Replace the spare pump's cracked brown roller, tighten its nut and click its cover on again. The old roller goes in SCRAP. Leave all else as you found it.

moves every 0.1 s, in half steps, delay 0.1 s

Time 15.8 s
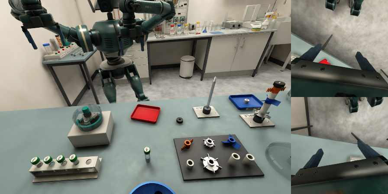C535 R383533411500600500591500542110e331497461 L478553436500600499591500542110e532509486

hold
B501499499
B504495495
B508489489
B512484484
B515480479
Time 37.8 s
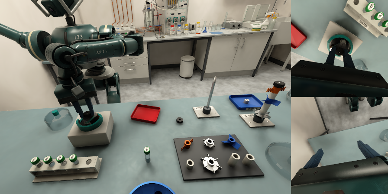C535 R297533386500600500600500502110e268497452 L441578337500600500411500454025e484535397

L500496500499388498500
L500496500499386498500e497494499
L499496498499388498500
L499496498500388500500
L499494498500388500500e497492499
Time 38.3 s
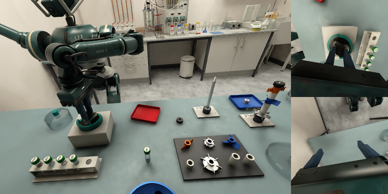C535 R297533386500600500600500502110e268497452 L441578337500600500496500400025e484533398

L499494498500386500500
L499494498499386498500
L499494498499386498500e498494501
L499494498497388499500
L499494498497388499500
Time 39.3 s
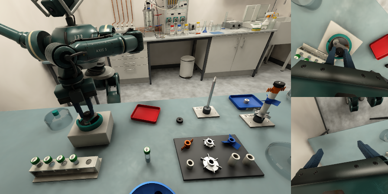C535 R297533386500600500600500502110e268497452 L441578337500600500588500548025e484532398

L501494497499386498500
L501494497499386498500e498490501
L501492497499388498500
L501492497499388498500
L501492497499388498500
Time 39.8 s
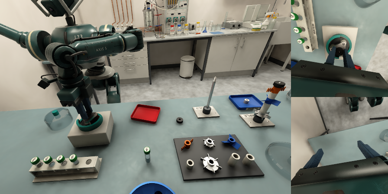C535 R297533386500600500600500502110e268497452 L441578337499600500502500600025e484530398

L502492499499386498500e495488498
L502492499499412498500e496484500
L502492499499456498500
hold
hold
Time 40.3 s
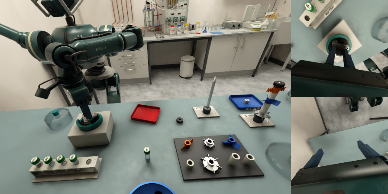C535 R297533386500600500600500502110e268497452 L441578337500600500435500576025e484529398

L502492499499500498510
hold
L500496500
hold
L500504500500508500500
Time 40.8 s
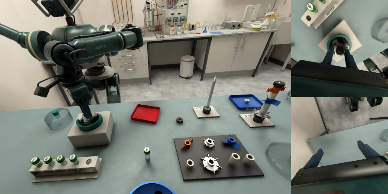C535 R297533386500600500600500502110e268497452 L441577336500600499435501576035e484528398

L501504502500548500500
L501506502502590499500
L500506500502608499500
L499504498500612500500e499506498
L500500500501612502500
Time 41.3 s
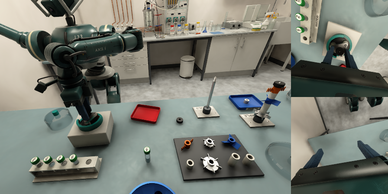C535 R297533386500600500600500502110e268497452 L441578336500600500495500600035e484530398

L501500502501612502500e503500501
L500500500500612500500
L500500500500614500500
L498500501502614499500
L500500500500612500500e500500500
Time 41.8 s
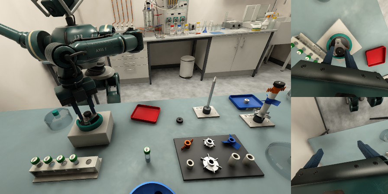C535 R297533386500600500600500502110e268497452 L441578337500600500585500553035e484531398

L500500500500612500500
L500500500500612500500
L500500500500612500500
L500500500500612500500e500498500
L500500500502612499500
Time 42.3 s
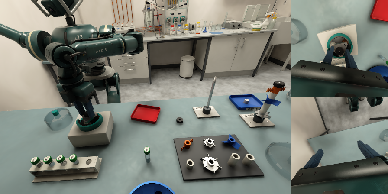C535 R297533386500600500600500502110e268497452 L441578337500600499588500452035e484533398

L500500500502612499500
L500500500500614500500
L500500500500612500500e500498500
L500500500500612500500
L500500500500612500500
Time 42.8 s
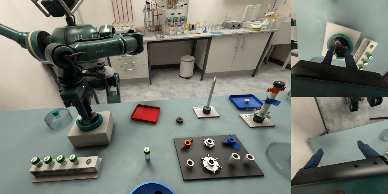C535 R297533386500600500600500502110e268497452 L441578337500600499502499400035e484533398

L500500500502612499500
L500500500503612501500e497498499
L500500500501612502500
L500498500498614501500
L500500500500614500500
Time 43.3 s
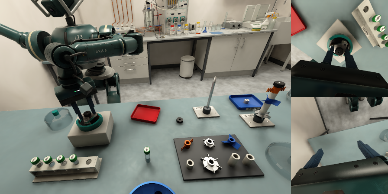C535 R297533386500600500600500502110e268497452 L441578337500600500414500449035e484534397

L500500500500612500500e499502498
L500500500500612500500
L500500500500604500500
L500502500500564500500e500496500
L500500500500524500500
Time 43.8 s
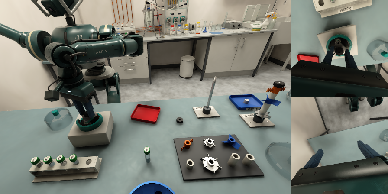C535 R297533386500600500600500502110e268497452 L441578337500600499410501544035e484535397

hold
hold
L500500500500498500478
hold
hold
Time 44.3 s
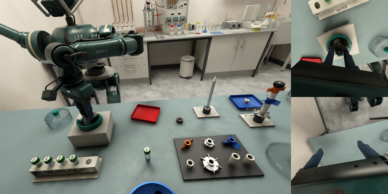C535 R297533386500600500600500502110e268497452 L441578337500600499412501548026e484534397

hold
L500500500500492500500
L500498500500454500500
L500498500500412500500
L500496500500392500500
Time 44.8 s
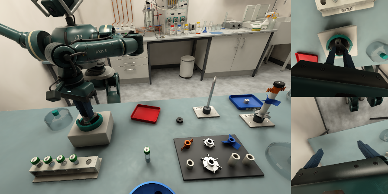C535 R297533386500600500600500502110e268497452 L441578337500600499403501526025e484534397

L500496500500388500500e497490499
L500496500500388500500
L500496500500386500500
L500496500500388500500
L500496500499388498500e497494499
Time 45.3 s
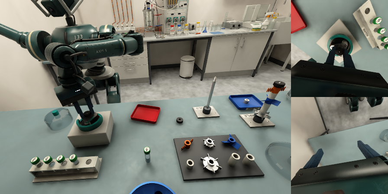C535 R297533386500600500600500502110e268497452 L441578337500600500430500429025e484534397

L499496498499386498500
L499496498499388498500
L499496498499388498500e498492501
L499496498499388498500
L499496498499388498500
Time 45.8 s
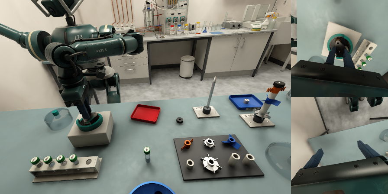C535 R297533386500600500600500502110e268497452 L441578337500600500528500404025e484533398

L499494498497388499500e501492502
L499494498497386499500
L499494498497386499500
L499494498497388499500e497490499
L499494498497388499500
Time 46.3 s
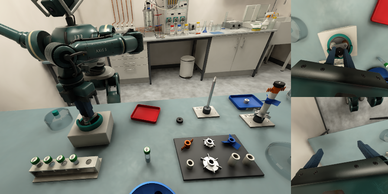C535 R297533386500600500600500502110e268497452 L441578337500600500597500477025e484532398

L499494498497388499500
L499494498499388498500
L501494497499388498500e498490501
L501494497499388498500
L501494497499388498500
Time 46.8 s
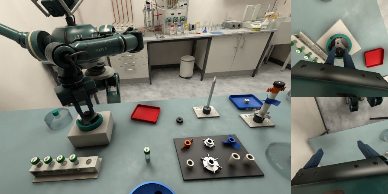C535 R297533386500600500600500502110e268497452 L441578337499600500569500573025e484531398

L501494497499386496500e496490500
L501494497499388496500
L501494497499388498500
L502492499499388498500e498490501
L502492499499394498500e499486503
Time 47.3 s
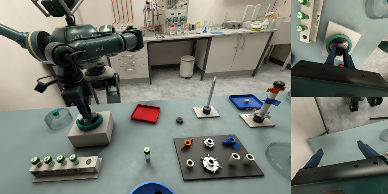C535 R297533386500600500600500502110e268497452 L441578337500600500470500595025e484530398

L502492499500434500500
hold
hold
hold
L500492500500500500510
L500492500500500500509
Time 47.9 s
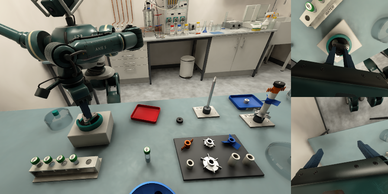C535 R297533386500600500600500502110e268497452 L441578337500600500435500576025e484529398

L500494500
hold
L500506500500526500500
L500506500500570500500
L500506500500600500500
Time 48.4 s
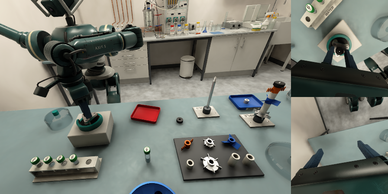C535 R297533386500600500600500502110e268497452 L441577337500600499441500581034e484529398

L500504500502612499500e497504497
L500502500502612499500
L500500500500612500500
L503500501500612500500e503502501
L501500502500612500500
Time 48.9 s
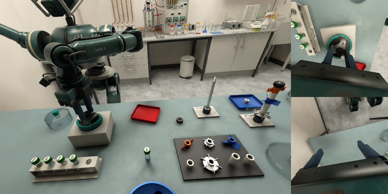C535 R297533386500600500600500502110e268497452 L441578336500600500537500593034e484531398

L500500500501612502500
L500500500501612502500e499502498
L500500500500612500500
L500500500500612500500
L500502500500612500500
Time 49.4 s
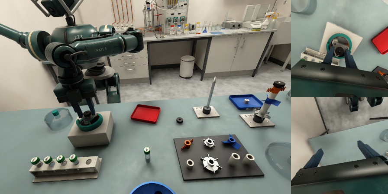C535 R297533386500600500600500502110e268497452 L441578337500600499599500514034e484532398

L499500498500612500500e497500497
L500498500500612500500
L500498500500612500500
L500500500500612500500e500502500
L500502500500610500500
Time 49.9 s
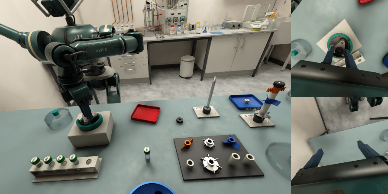C535 R297533386500600500600500502110e268497452 L441578337500600499560500420034e484533398

L500500500500612500500
L500500500502612499500e497500499
L500500500500612500500
L500500500500612500500
L500500500500612500500e500500500
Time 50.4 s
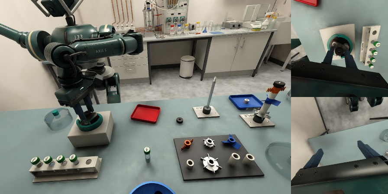C535 R297533386500600500600500502110e268497452 L441578337500600500461500408034e484534397

L498500501500612500500
L500498500500612500500
L500500500500610500500e500500500
L500500500501612502500
L500500500501612502500
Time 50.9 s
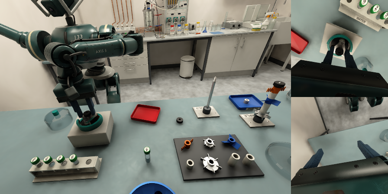C535 R297533386500600500600500502110e268497452 L441578337500600500401500489034e484534397

L502500499500586500500
L500500500500542500500
hold
hold
L500500500500500500500
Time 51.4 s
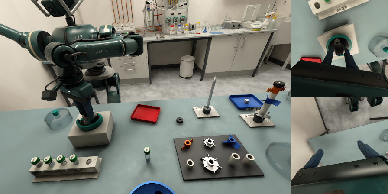C535 R297533386500600500600500502110e268497452 L441578337500600500412500548034e484535397

hold
hold
L500500500500500500479
hold
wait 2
L500500500499474498500e501494502
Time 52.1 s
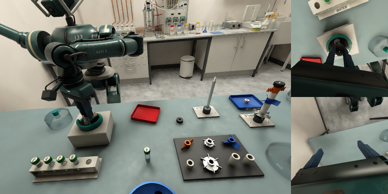C535 R297533386500600500600500502110e268497452 L441578337500600500412500548025e484535397

L500498500499430498500
L500498500500398500500
L500496500500390500500e501492502
L500496500499388498500
L500496500499388498500
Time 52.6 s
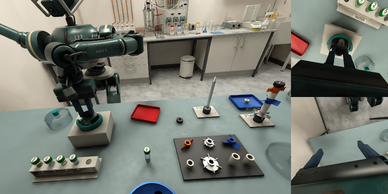C535 R297533386500600500600500502110e268497452 L441578337500600500404500474025e484534397

L500496500499388498500
L500496500499386498500e497492499
L498496501499388498500
L498496501499388498500
L497496499500388500500e498492501
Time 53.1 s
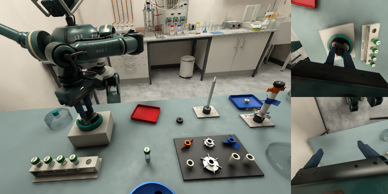C535 R297533386500600500600500502110e268497452 L441578337500600499476499403025e484533398

L497496499500388500500
L499496498500388500500
L499496498500388500500
L499496498500388500500e498490501
L499494498500388500500
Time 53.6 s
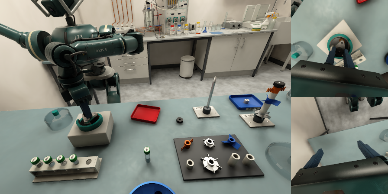C535 R297533386500600500600500502110e268497452 L441578337500600500572500431025e484533398

L499494498499388498500
L499494498499388498500
L499494498497388499500e497490499
L499494498497388499500
L501494497499388498500
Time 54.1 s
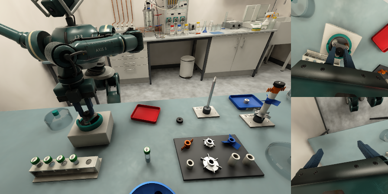C535 R297533386500600500600500502110e268497452 L441578337500600500596500528025e484531398

L501494497499386498500e498492501
L501494497499386498500
L501494497499386498500
L501494497499388498500e498492501
L501494497499388498500
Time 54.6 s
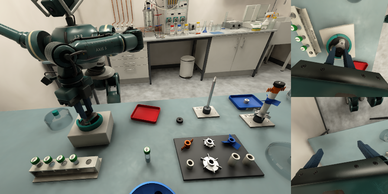C535 R297533386500600500600500502110e268497452 L441578337499600500522500597025e484531398

L502494499499388498500
L502494499499388498500e498490501
L502494499499412498500
L502494499499458498500
hold
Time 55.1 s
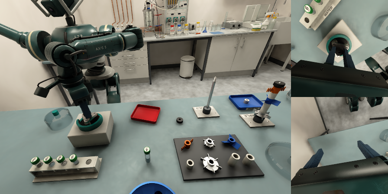C535 R297533386500600500600500502110e268497452 L441578337499600499436500577025e484529398

hold
L502494499499500498510
L502494499499500498509
hold
hold
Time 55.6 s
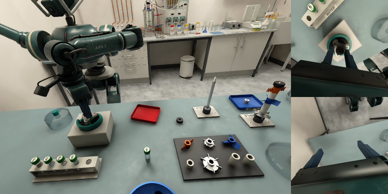C535 R297533386500600500600500502110e268497452 L441577336500600499435501576034e484529398

L500502500502508499500
L498504501502542499500
L498506501500580500500e499502498
L501506502500598500500
L503502501500600500500
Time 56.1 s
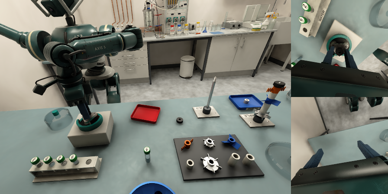C535 R297533386500600500600500502110e268497452 L441578336500600499471501596034e484529398

L500502500503600501500
L500500500503602501500e497502499
L500500500500604500500
L500498500498602501500
L500500500500600500500e499502498
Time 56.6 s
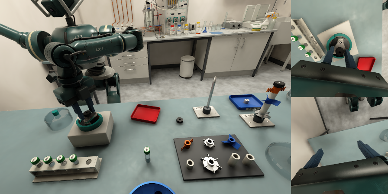C535 R297533386500600500600500502110e268497452 L441578337500600499561500579034e484531398

L500500500502594499500
L500500500500558500500
L500500500500522500500
hold
hold
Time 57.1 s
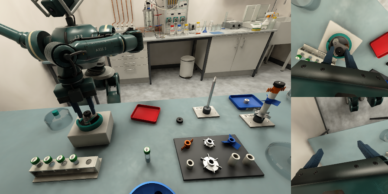C535 R297533386500600500600500502110e268497452 L441578337500600500594500535034e484531398

L500500500500498500479
hold
hold
hold
L500500500500494500500
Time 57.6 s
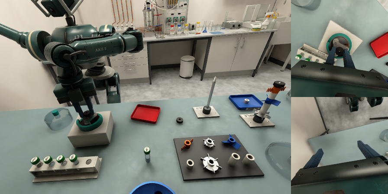C535 R297533386500600500600500502110e268497452 L441578337500600500593500536025e484531398

L500498500500458500500
L500496500500420500500e497492499
L500496500500402500500
L500494500498400501500
L499494498498398501500e497488499
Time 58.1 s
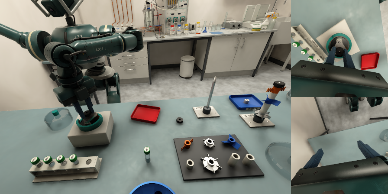C535 R297533386500600500600500502110e268497452 L441578337500600500557500582025e484531398

L499492498499398498500
L499492498497398499500
L499492498497398499500
L499490498497400499500
L499490498497406499500e498488501
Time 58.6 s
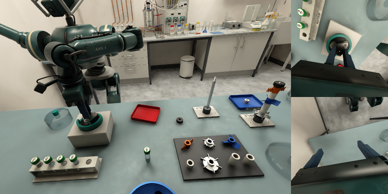C535 R297533386500600500600500502110e268497452 L441577337500600500466500594025e484530398

L499496498500442500500
L499500498500478500500
hold
hold
L499484498498510501500
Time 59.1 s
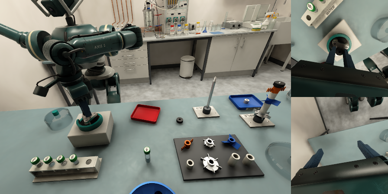C535 R297533386500600500600500502110e268497452 L441576337501600500435500576025e483528398

L495470498500520500500
L485472500500526500500
L471484498500528500500
L448492495500536500500
L425498491500544500500
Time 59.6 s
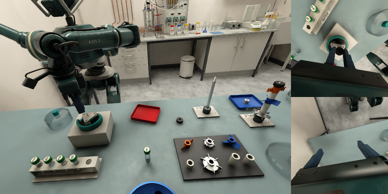C535 R297533386500600500600500502110e268497452 L436571336500600499452501588025e481526397

L410506490500552500500
L406514490500560500500e427502473
L410526490500566500500e428508477
L419540491500570500500e434520481
L437560493501570502500e451532485
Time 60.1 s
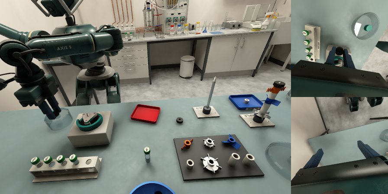C535 R297533386500600500600500502110e268497452 L412575333501600500505500600025e463527390

L453576495501570502500e466538490
L471588497500568500500
L484590498498560501500
L493578498498548501500
L498558501500536500500
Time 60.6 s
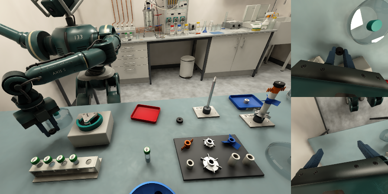C535 R297533386500600500600500502110e268497452 L403597332500600500562500579025e454538387

L499538503500520500500
L500524500500506500500
L502512499
hold
hold
L500502500500500500513
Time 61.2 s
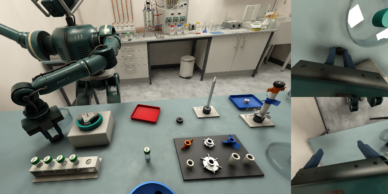C535 R297533386500600500600500502110e268497452 L403604332501600499571500570025e454544387

hold
hold
hold
hold
hold
L500480500500510500500
